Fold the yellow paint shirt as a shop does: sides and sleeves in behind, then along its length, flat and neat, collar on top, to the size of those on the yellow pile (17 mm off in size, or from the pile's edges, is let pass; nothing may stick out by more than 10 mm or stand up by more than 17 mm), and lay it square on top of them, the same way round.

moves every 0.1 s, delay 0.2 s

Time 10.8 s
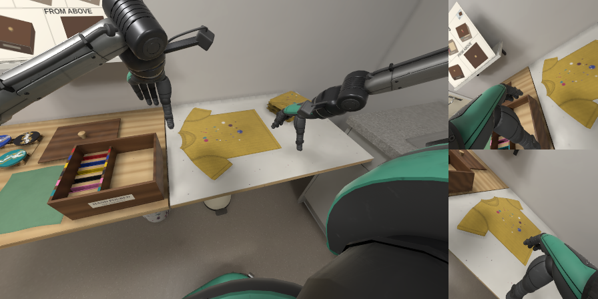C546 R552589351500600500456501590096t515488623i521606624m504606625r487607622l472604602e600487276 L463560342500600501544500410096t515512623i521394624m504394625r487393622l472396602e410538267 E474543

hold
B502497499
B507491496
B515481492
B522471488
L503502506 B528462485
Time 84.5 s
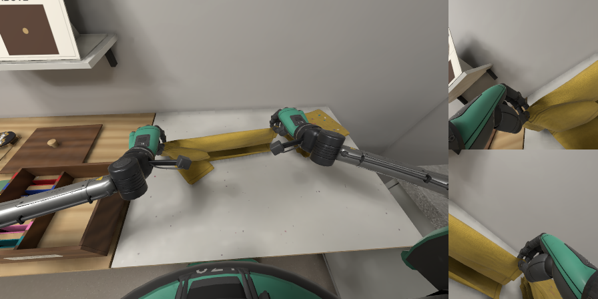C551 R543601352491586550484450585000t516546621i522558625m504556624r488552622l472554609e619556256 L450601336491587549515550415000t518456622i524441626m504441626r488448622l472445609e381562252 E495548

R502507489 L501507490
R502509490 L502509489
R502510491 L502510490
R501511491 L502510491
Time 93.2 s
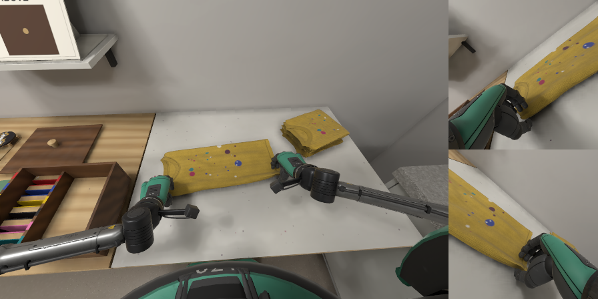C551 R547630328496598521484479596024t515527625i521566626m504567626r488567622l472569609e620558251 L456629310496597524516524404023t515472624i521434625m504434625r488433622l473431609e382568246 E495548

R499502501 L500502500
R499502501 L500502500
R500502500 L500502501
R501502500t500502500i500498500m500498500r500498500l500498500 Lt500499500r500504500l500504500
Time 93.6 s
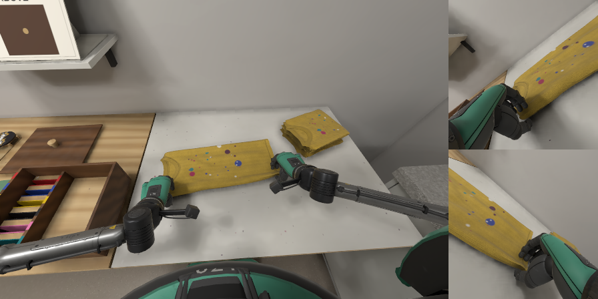C551 R546631329496598521484479596024t515527625i521566626m504567626r488567622l472569609e620559251 L456630310496597524516524404023t515472624i521434625m504434625r488433622l473431609e383568246 E495548

Rt500503500 L500502501t501492498i500504499m500502499r500506500l500506500
L500502500t500499500i500501500m500501500r500503500l500503500
R500502501 L500502501t500492498i500504499m500502499r500503500l500502500
L500502501t499503502i500499501m500500501r500497500l500497500
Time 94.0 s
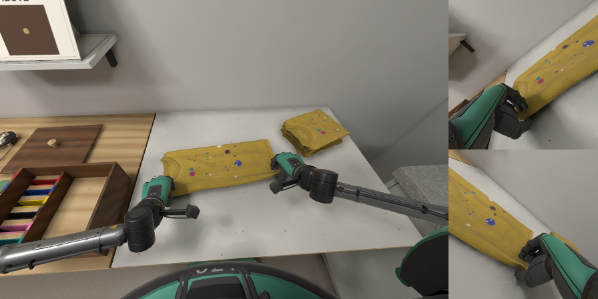C551 R546631329496598521484479596019t515530625i521564626m504565626r488565622l472567609e620559251 L456631310496597524516525404017t516468623i521436625m504435625r488438622l472436609e383569246 E495548

L499502501t500499500i500501500m500501500r500502500l500502500
Rt500503499i500497499m500498499r500494500l500494500 L499502500t501488496i500507498m500504499r500503500l500503500
Rt500507498i500495499m500497499r500493500l500493500 Lt503477490i499514495m500508497l500504500
Rt501510497i500494498m500496498 Lt502482493i499511497m500506498
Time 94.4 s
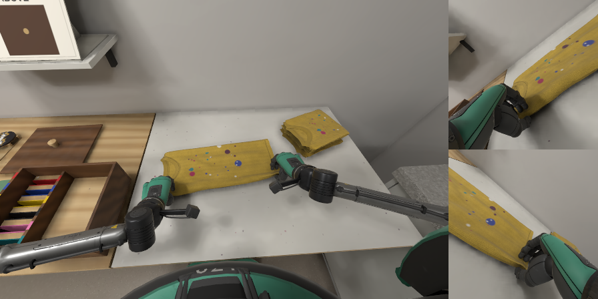C551 R546632329496598521484479596016t515532624i521563625m504564625r488562622l472564610e620559251 L455632310496597524516524404005t516459621i521441624m504438624r488440622l472438610e383569246 E495548

R500501500t501508498m500497499 L500501500t501491496i500507498r500502500l500502500
R500501500r500499500 L500501500t501494498i500506499m500502500
R500501500t500501500 L500501500t500497499i500504499m500501500r500502500l500502500
R500501500t500499500r500499500l501499500 L500501500t500500501i500503500m500501501r500502500
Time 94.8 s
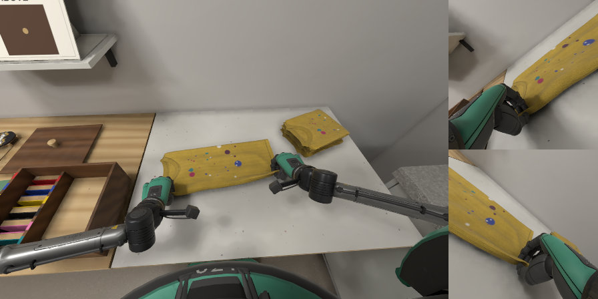C551 R546632329496598521484479596004t516540622i521558624m504561624r488558622l472560609e620560251 L455632310496597524516524404002t516457621i521441624m504440624r488442622l472440610e383569246 E495548

R500501500t500497501i500501501 L500502501t500502502i500502500m500500501l500502500
R500501500t499497501r500499500 L500502500499500500500t500503501i500501500r500502500
R500501501t499496501i500502501m500501501 Lt500503501l500502500
R500502501l500499500 Lt499504501
L500502500t499505502i500500501
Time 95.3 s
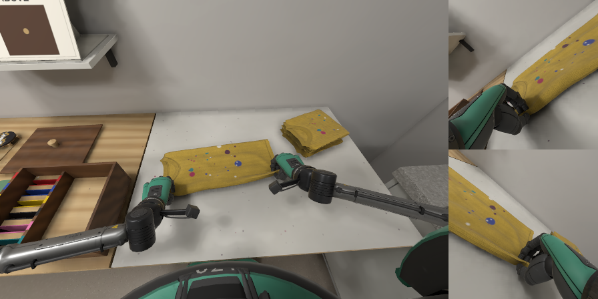C551 R546632329496598521484479596007t516538623i521560625m504561625r488557622l473559609e620560251 L455632310496597524516524404003t516459622i521441625m504440625r488445622l472443610e383569246 E495548

Rt500500501i500499500m500499500
Rt500505499i500496499m500498499 Lt499506502i500499500r500498500l500497500
R501502500t501509497i500494498m500497499 Lt499507502r500495500l500495500
Rt501507498m500497499r500499500l500499500 Lr500495500l500494500
Rt501513494i499492497m500495498 L499502500t500501502i500504500m500504500r500506500l500506500
Rt503523489i499486495m500493498 Lr500506500l500506500
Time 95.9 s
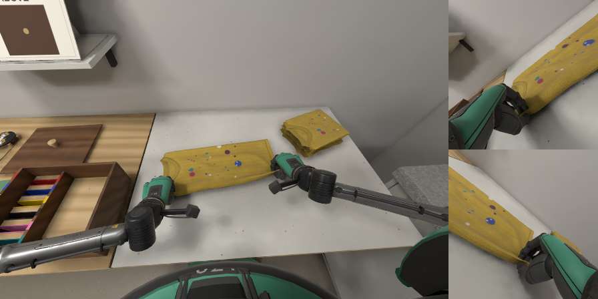C551 R546632329496598521484479596002t516542622i521558624m504559624r488557622l473558609e620560251 L456632310496597524516524404005t515460622i521441625m504440625r488441622l472439610e383569246 E495548

Rt503524488i499485494m500493497r500499500 Li500504500m500505500r500506499l501507499
Lt499499501i500506500m500505500r500506499l501507499
R500502500t504523488i499483494m501493498r500498500l500499500 L500502500t499498501i500507500m500506500
Rm501493498l500498500 Lt499503500i500509498m500507499r500505500l500504500
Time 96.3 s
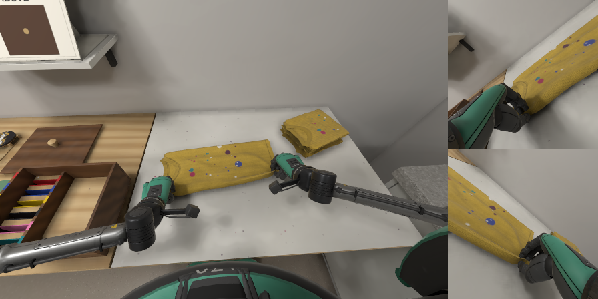C551 R546632329496598521484479596000t516545621i521558624m504557624r488555622l473557609e619560251 L456631310497597524516524404001t516459624i521442626m504444626r487449621l472447609e383569246 E495548

R500502500t504523487i499482493m500492497r500498500 Li500504498m500508499
Rt503525487i498482493m500492497r500498500l500498500 Lt499500499i500505498m500506498
Lt501484495i499512496m501505496
L499502498t503472489i498519493m501508495
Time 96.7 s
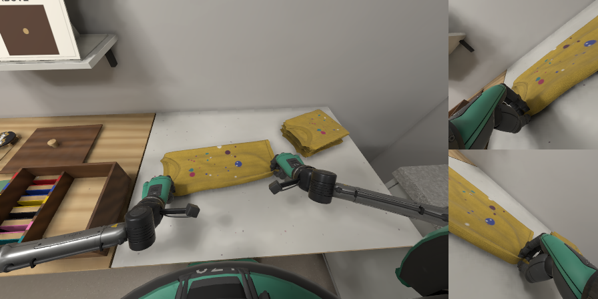C551 R546632329496598521484479596000t516545621i523558625m504556624r488553622l472555609e620560251 L456631311496597524516524404001t516462624i521445626m503448627r487453622l472451609e383569246 E495548

Ri498481492m501492497r500499500l500499500 L499502499t504463482i497524490m501511494
hold
Li498525489
Lt504464481
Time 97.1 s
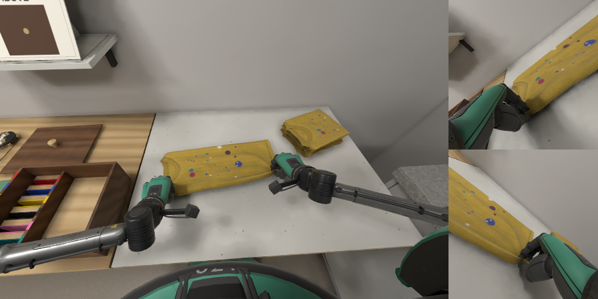C551 R546632329496598521484478596000t514545621i519558625m504556624r488552622l472554609e619560251 L455631310496597524516524404000t516460625i522445627m502447626r487453621l472451609e383569246 E495548

hold
Lm503512494
R500502500
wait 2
R500500501500500499500 L500500501501500500500
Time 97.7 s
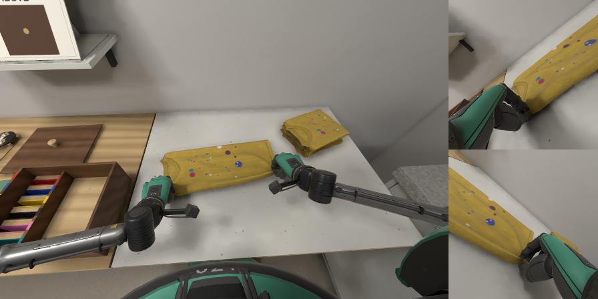C551 R546632329496598521484479596000t514545621i519558625m504556624r488552622l472554609e620560251 L455631310496597524516524404000t516459625i521445627m506447626r487453621l472451609e383569246 E495548

R500497502501500499500 L500497503502500501500
R500493503503500500500 L500494504503500501500
R500490503504500501500t505525486m500491496 L499491505503500501500
R500488504504500501500 L498489506504500501500
